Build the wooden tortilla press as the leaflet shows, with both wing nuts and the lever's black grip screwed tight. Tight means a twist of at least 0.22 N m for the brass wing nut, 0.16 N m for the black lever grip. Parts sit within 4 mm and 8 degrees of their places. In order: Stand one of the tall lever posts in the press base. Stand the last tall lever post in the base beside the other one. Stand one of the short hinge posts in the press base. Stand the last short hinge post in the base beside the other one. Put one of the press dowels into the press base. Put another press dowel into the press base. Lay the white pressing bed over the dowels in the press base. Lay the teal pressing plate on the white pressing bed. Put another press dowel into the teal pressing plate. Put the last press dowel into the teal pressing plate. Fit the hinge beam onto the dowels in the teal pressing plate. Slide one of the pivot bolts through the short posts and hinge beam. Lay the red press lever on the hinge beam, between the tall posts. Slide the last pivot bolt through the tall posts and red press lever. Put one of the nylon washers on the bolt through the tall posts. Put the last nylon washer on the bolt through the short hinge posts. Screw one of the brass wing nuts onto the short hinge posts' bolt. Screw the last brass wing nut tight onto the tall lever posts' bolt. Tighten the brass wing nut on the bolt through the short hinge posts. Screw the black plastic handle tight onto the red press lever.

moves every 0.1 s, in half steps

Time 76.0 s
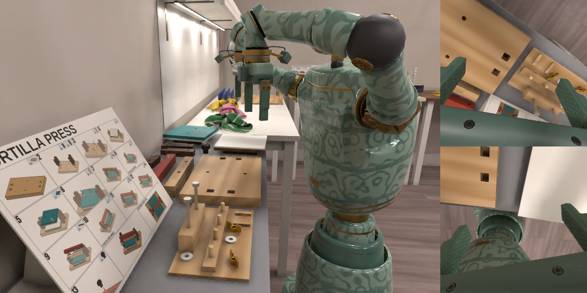C517 R519543539501600500479500598110e520508608 L521540451499600500521500402110e566498397

hold
hold
L498500500500500502500
L492500501500500504500
R502498500 L486502502501502508500
L480504504503502512500e502502498
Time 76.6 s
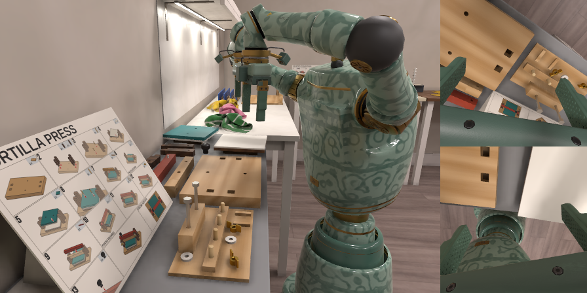C517 R518543539501600500478500598110e520508608 L518541452495600501520502402110e566498397

L476504503504504514500e504500498
L468504504502504518500e503502496
L462504505503506522500e501504496
L457502507503508526500e501504496
L449498508504510530500e501510492
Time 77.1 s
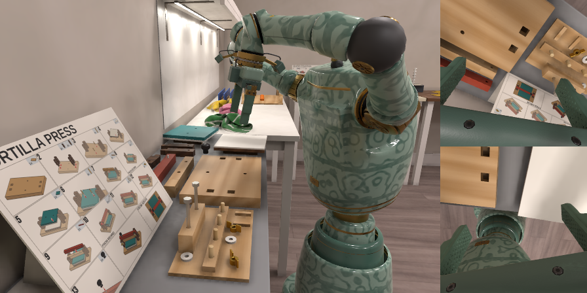C517 R519543539501600500478500598110e520508608 L508542453477597504514508401110e566499396

L443494509504514534500e501510492
L436490508503516538500e503510492
L433484510501520542500e503510492
L431476513500524546500e504514487
L432466516498528551500e505508491
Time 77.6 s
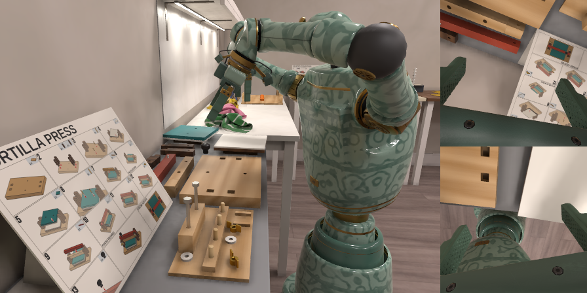C517 R518543539501600500478500598110e520508608 L491538456445583512493510401110e566502395

L434458520495532555500e505512489
L437448526491536560500e505512489
L443440531488540564500e505514489
L456434538484542564500e504516487
L471430544478546567500e504516487
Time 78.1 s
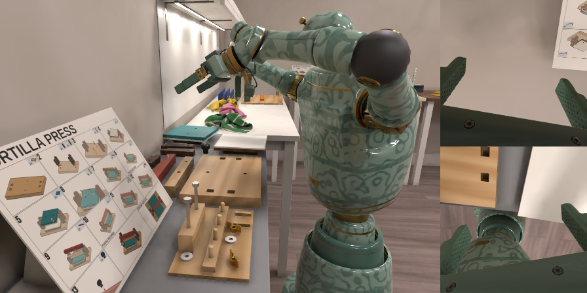C517 R519543539501600500478500598110e520508608 L476523464417547530459485410110e567504393

L486428552473550572500e505514489
L505432558469552572500e506516487
L524438564465554573500e505516489
L543448567463556573500e505516489
L561462571459558576500e503522488
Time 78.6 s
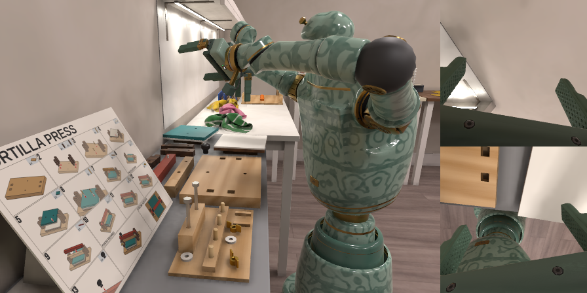C517 R519543539501600500478500598110e520508608 L481507480422507562452429448110e568507390

L577480569455558574500e501522490
L588498562453558574500
L597516555452560570500
L602532542452560566500e507512491
L600548524451558558500e511512489
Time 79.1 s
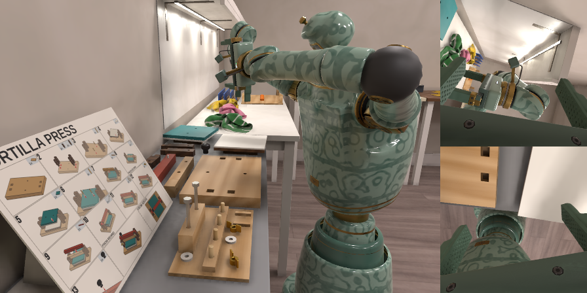C517 R519543539501600500478500598110e520508608 L505511494462504592497400503110e570511388

L591562505450554549500e509508493
L579572486447552541500e509502495
L566578466444546533500e515498492
L552582445440538523500e515496494
L536580429439530514500e515494494
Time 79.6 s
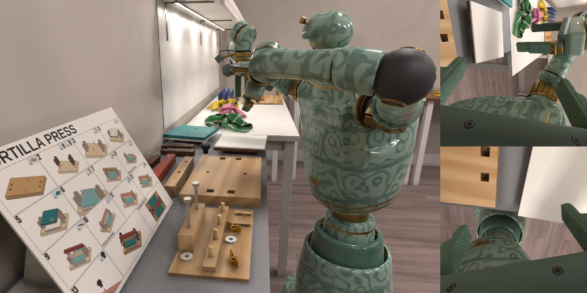C517 R519543539501600500478500598110e520508608 L522531486493545589536418544110e574512385

L522576415438522508500e512496497
L512566404438512504500e514494496
L505556397439504499500e516492496
L503544395441498497500e514488498
L501536393445494497500e514494496
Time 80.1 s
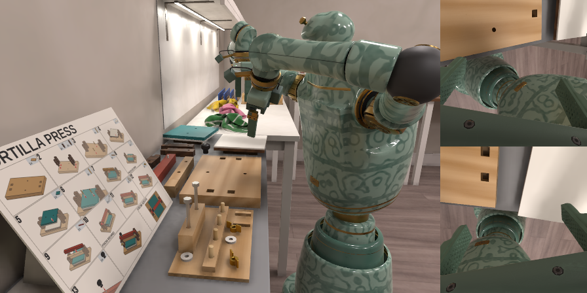C517 R519543539501600500478500598110e520508608 L524546460498583555540450577110e578511383

L499524395449488494500e512496497
L500516401453484494500e510498497
L501508409457482493500e508494499
L504502417463480492500e508494499
L507496425469480494500e510494499
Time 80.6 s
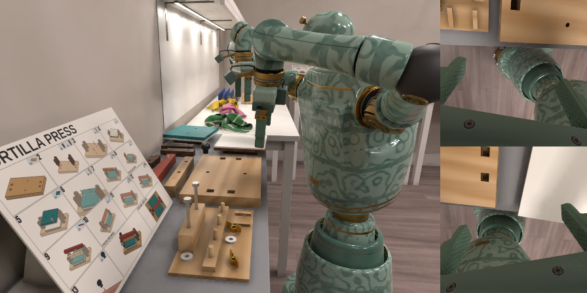C517 R519543539501600500478500598110e520508608 L525550436498598521524480595110e581510382

L506494435473480495500e508496499
L507494445475480495500e506496499
L507494455479482496500e504494501
L508492465484486498500e504498500
L507494473488488497500
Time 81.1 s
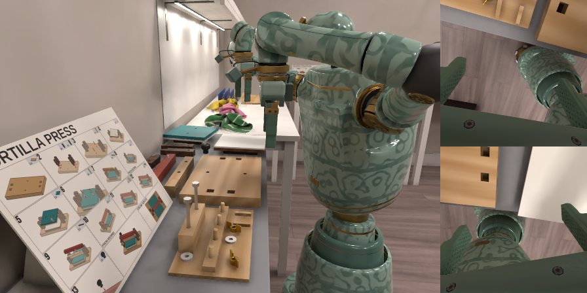C517 R519543539501600500478500598110e520508608 L526548423499600503508497600110e584510381

L506496481492490497500
L503496488
hold
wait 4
L502498502
hold
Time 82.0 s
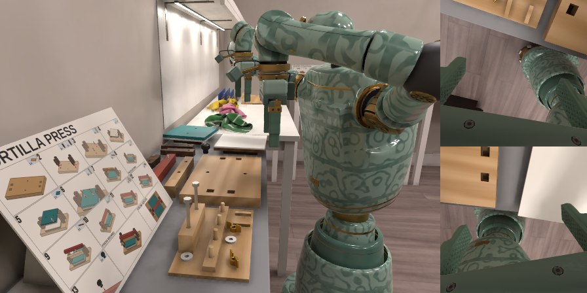C517 R519543539501600500478500598110e520508608 L527548421500600500505500600110e584509382

hold
R492506503500514502460
R482514504501530506460
R469522508499552510460
R459528511497568512466
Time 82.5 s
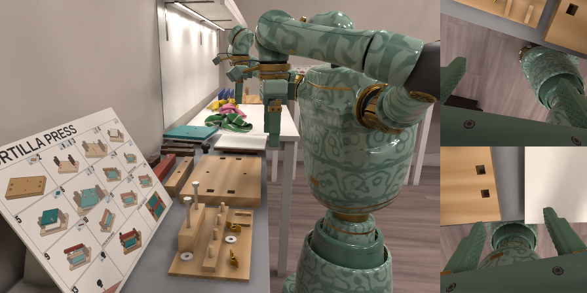C517 R513546540496600501507499600070e520509609 L527548421500600500505500600110e584509382

R455532512496578515500
R453534512494580515500
R453534512492580515500
R453532512492578517500
R453532512490578517500
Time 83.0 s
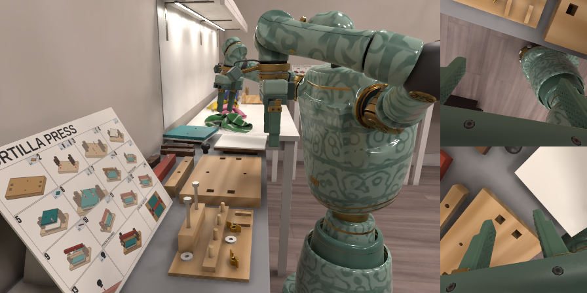C517 R502555543485599503566508575046e519516611 L527548421500600500505500600110e584509382

R453532512486580518500
R453532512484578518500
R451532512482578518500
R451532512480578517500
R453532512478576517500
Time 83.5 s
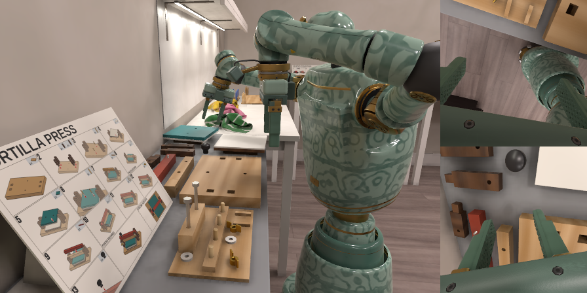C517 R488565547471596505596529503046e518524613 L527548421500600500505500600110e584509382

R453532512476576519500e497544506
R453532512474576519500
R453532512472574520500
R453532514470574520500 L502498500
R453532514468574520500e503530506
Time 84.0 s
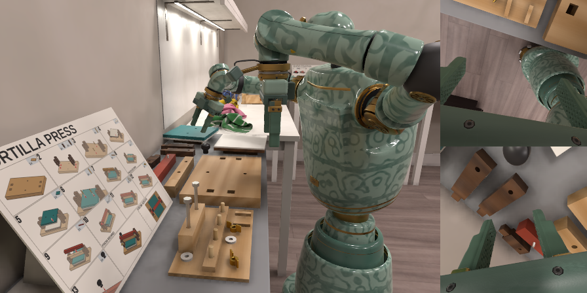C517 R476573550460591506572536441046e517535615 L527548421500600500505500600110e584509382

R453532512466572520500e505516507
R453532510464570521500e505508505
R453532512462570521500e505514505
R455530512462568519500e502518504
R457530511462564519500e500516500
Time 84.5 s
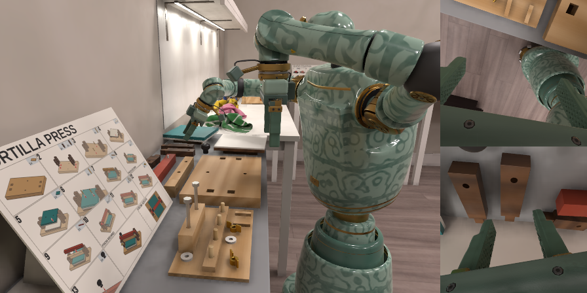C517 R463583553448585508507514401046e518540616 L527548421500600500505500600110e584509382

R467524508470550516500e500510500
R476514505477534511500e500510500
R488504501489516505500
R498502500
R502500500
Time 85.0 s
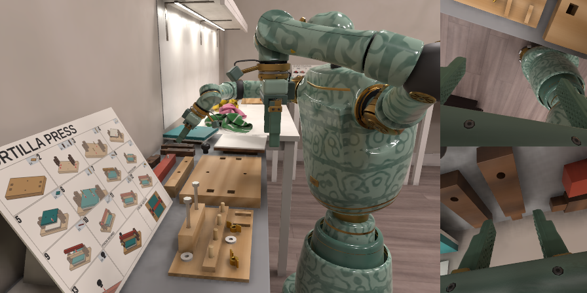C517 R458586554444582509485500401046e518542615 L527548421500600500505500600110e584510382

hold
hold
hold
R494510503
R488524503
R482538504500500502500
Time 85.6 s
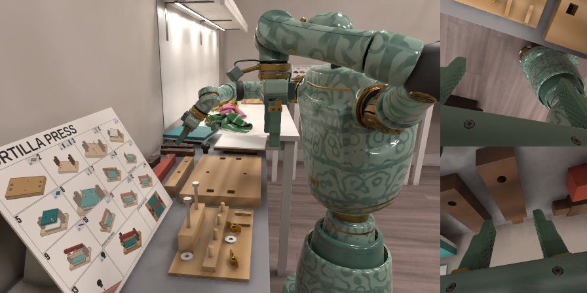C517 R456589555444582509485500401046e518543615 L527548421500600500505500600110e584510382

R477544507
R475542507
R476536505
R482526502
R488516501
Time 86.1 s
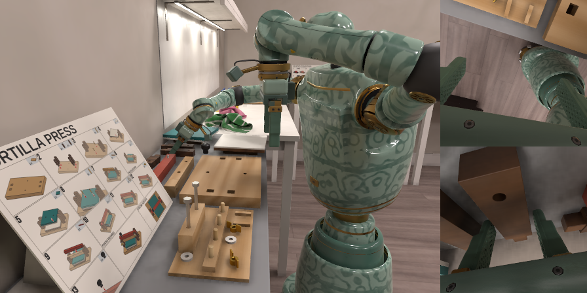C517 R450599556443582509485500401046e517549614 L527548421500600500505500600110e584510382

hold
R500502500
hold
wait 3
R500496502
hold
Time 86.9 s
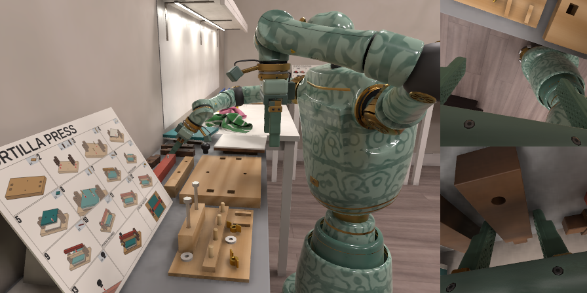C517 R450600556443582509485500401046e517549613 L527548421500600500505500600110e584510382

hold
R502498500
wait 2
R502500500500500500460
R500500500500500500460
R500500500500500500465
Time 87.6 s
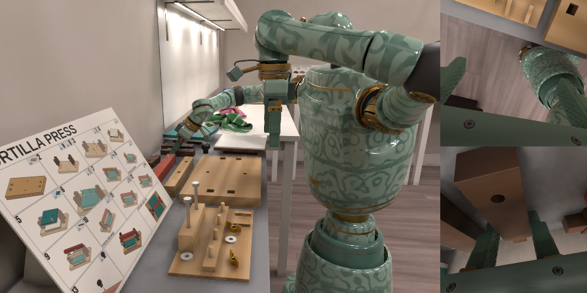C517 R450599556443582509485500401035e517549613 L527548421500600500505500600110e584510382

hold
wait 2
R502484500
R502464500500500498500
R506436497499500490500
R513416492498502480500
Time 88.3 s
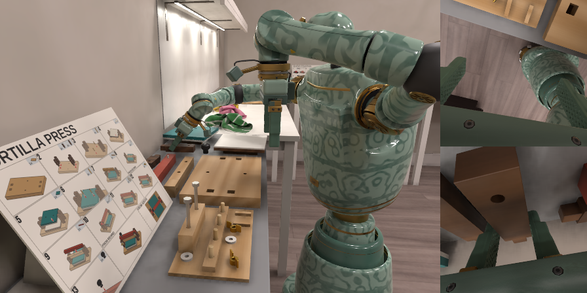C517 R450595556444583509485500401035e517546613 L527548421500600500505500600110e584510382

R531410476495502458500
R553416457492500436500
R579440434488498423500
R598464415488498419500
R607484404490498421500
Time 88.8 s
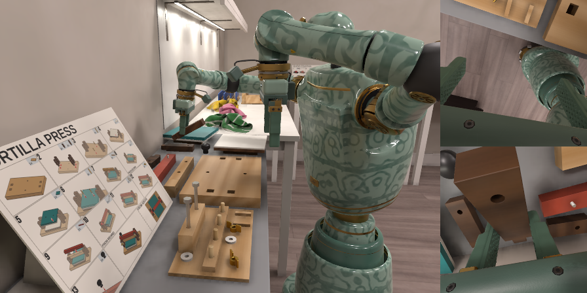C517 R463576545490599502485501401035e509532600 L527548421500600500505500600110e584510382

R609494402490498421500
R607504402488498421500
R600510409488500423500
R576518432490500437500
R549522458492500455500
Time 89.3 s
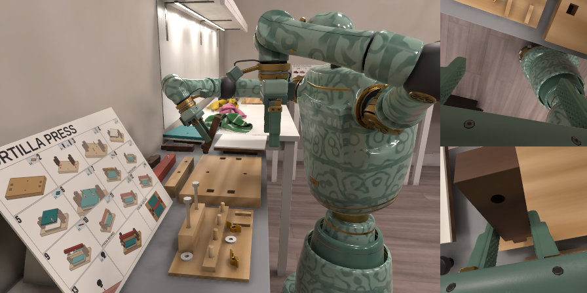C517 R491576519559580493487501401035e503537579 L527548421500600500505500600110e584510382

R526516481495502476500
hold
hold
hold
R509502507499498492500
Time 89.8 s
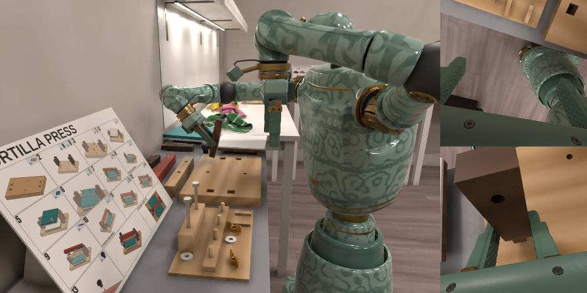C517 R494579517567573491486500401035e503541577 L527548421500600500505500600110e584510382

R520504518498498482500
R529506527497500474500
R532510530496500470500
R525510521497498478500
R513512510499500490500
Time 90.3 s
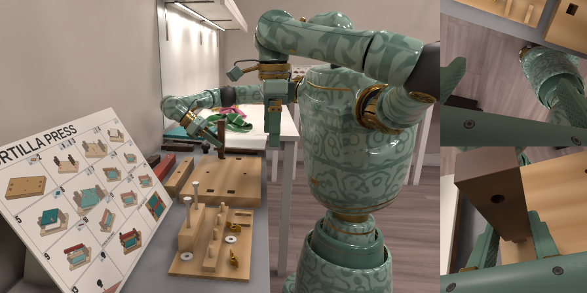C517 R500581522580559489487500401035e504546582 L527548421500600500505500600110e584510382

R506508503
R502506502500500498500
hold
hold
hold
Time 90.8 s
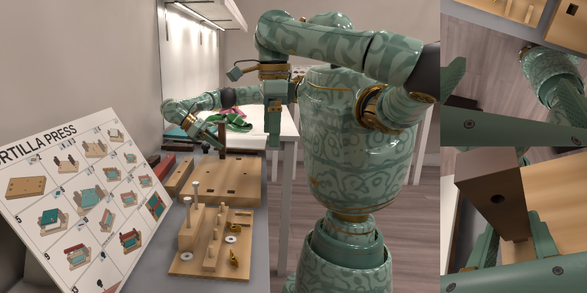C517 R501582523582557489487500401035e504547582 L527548421500600500505500600110e584510382

R502504500
R500512500
R500520500
R502524500500500502521
R502518500
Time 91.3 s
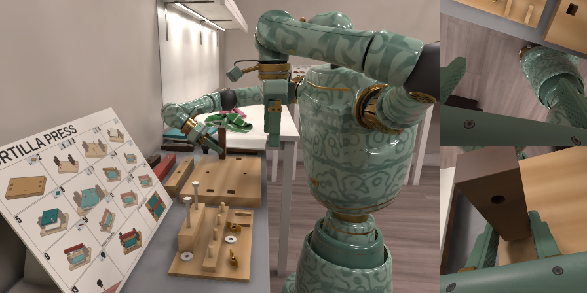C517 R501586523581557489487500401036e505549582 L527548421500600500505500600110e584510382

R500510500
hold
hold
R498496502
R490492503
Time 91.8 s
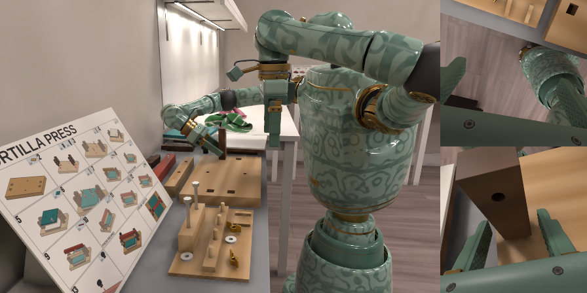C517 R500587523581558489487500401056e505549582 L527548421500600500505500600110e584510382

R470478506
R453468512500500504500
R439472530502500520500
R435484548505500540500
R436498568508500562500
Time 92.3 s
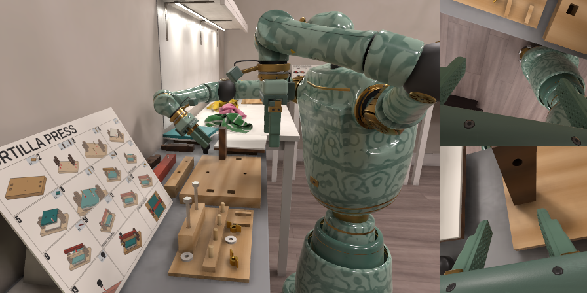C517 R488582529572569490487500401056e503539580 L527548421500600500505500600110e584510382

R437510580510500577500
R436512586511500585500
R436510588511500587500e541504608
R436510588511500585500
R435508591511502585500
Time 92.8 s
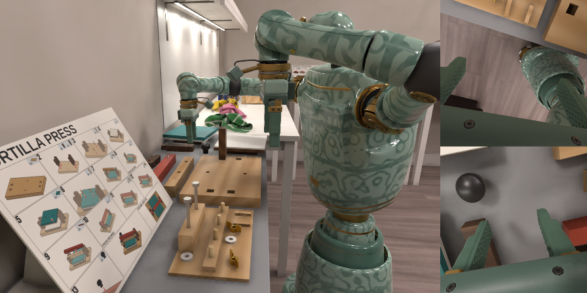C517 R469586554498600500487500401056e513537608 L527548421500600501505499600110e584509382

R437502590510502583500
R442498584512500579500
R456496566510500563500
R469498546506500546500
R485500522503500524500
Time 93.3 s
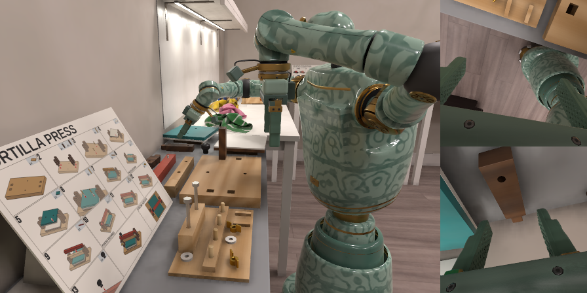C517 R457586571444583507487500401056e528542626 L527548421500600500505499600110e584509381

hold
R502500502
R502500502
hold
hold
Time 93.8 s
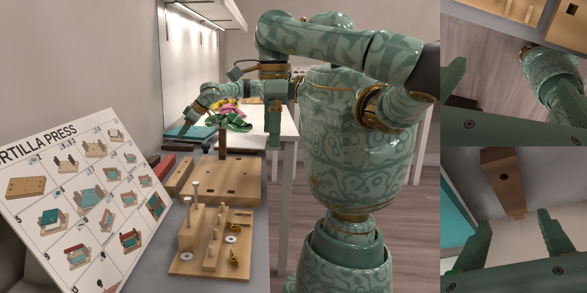C517 R457586572443582508487500401056e529542627 L527548421500600500505500600110e584509382

R494510501
R486524502
R478538503
R474542503
R474542503
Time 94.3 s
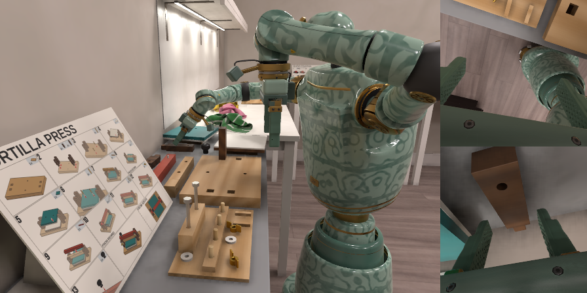C517 R451594572443582508487500401056e527545625 L527548421500600500505500600110e584509382

R476536503
R482526502
R488516501
R494506501
hold
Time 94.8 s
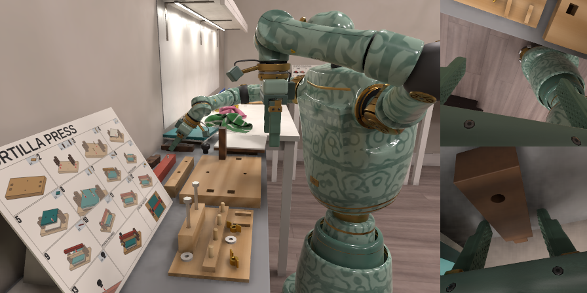C517 R448599573443582508487500401056e526548623 L527548421500600500505500600110e584509382

hold
R502500500500500500460
R502500500500500500460
R502500500500500500460
R502498500500500500490
R500498500500500500490
R500498500500500500490
hold
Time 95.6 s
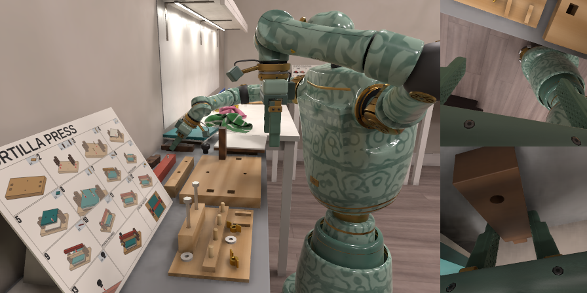C517 R448599573443582508487500401035e526548623 L527548421500600500505500600110e584509382

hold
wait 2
R502482500
R502462500
R502436502
R500418502
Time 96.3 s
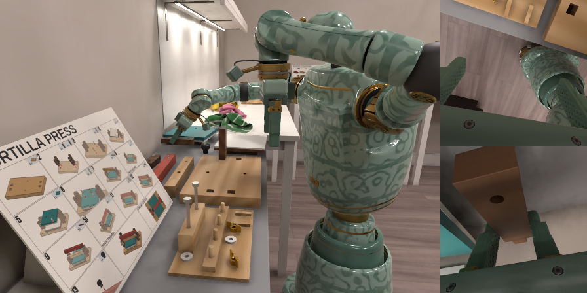C517 R448590573443582508487500401035e526545624 L527548421500600500505500600110e584509382

R500416500
R502430500
R502460500
hold
hold
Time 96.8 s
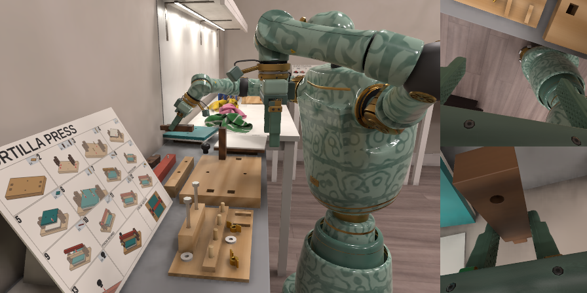C517 R448578573443582508487500401035e525540624 L527548421500600500505500600110e584509382

hold
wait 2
B497498499
B489492497
B478484494
B469479492
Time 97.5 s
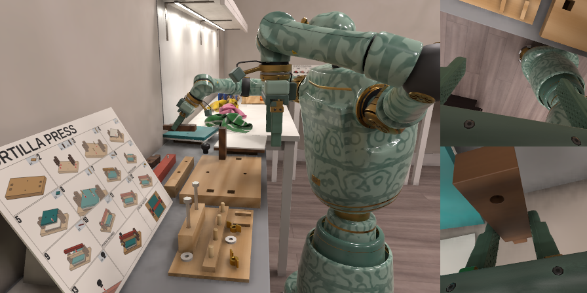C517 R452578578444582509486501401035e530540629 L529548426500600501506499600110e587509386

B466476491
B468478492
B475483494
B487491496
hold
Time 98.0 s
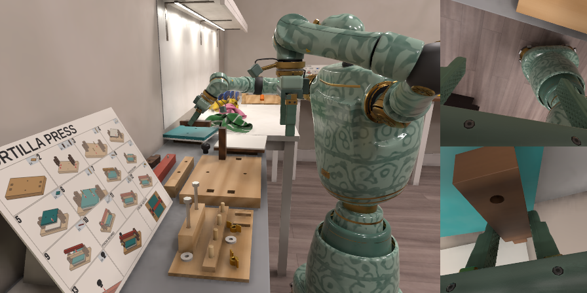C517 R466578595443582509483500401035e544540643 L540547441500600500508500600110e595509399

hold
hold
hold
hold
hold
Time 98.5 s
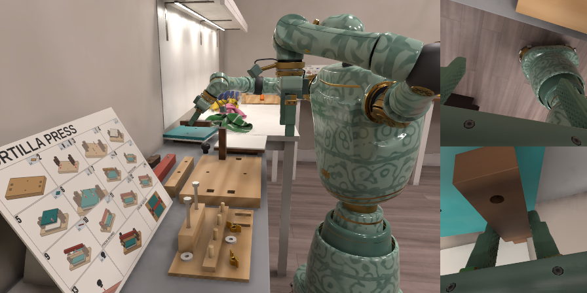C517 R466578595444582510483500401035e544540643 L539548441500600500509500600110e595509399

hold
hold
R505478495508490499500
R509452491516476498500
R514420480528458499500
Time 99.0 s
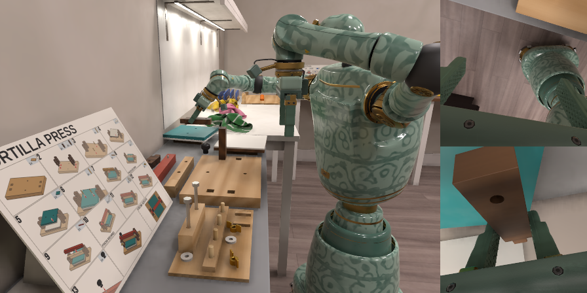C517 R466574594443582510491506401035e544538643 L539548441500600500509500600110e595509399

R521400471540444497500
R529398458546438496500
R536410447548436496500
R546432432550434496500
R554450419550434496500
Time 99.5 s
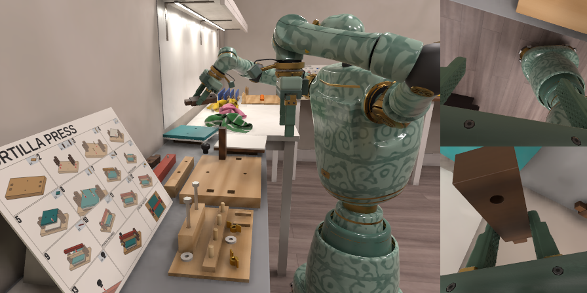C517 R474551582440580510544543421035e541523638 L539548441500600500509500600110e595509399

R563470408550436496500
R568486401548436494500
R570496397548438494500
R570498397548440496500
R570498397546440496500
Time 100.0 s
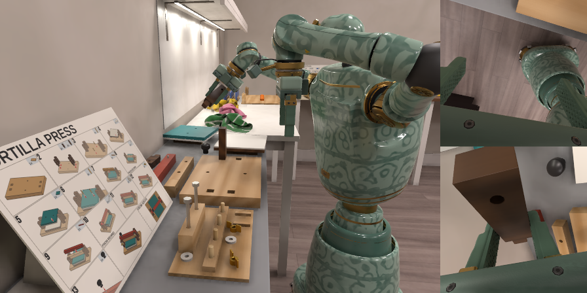C517 R491547556438578510576563483035e534509622 L539548441500600500509500600110e595509399

R572500396546440496500
R572502398548440496500
R570508399550440496500
R565522405552438496500
R558538414552438496500
